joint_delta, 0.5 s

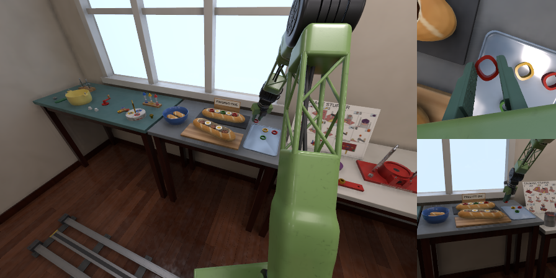R joints 14 35 104 18 22 -34, 894 -182 70, 37 3 -93, 7 -100 0, 30. Torso joints 547. Base. Camera 26 188 620, 78 -6 -62, -7 -100 0

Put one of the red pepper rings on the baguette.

R432486492550542379498 B500500500
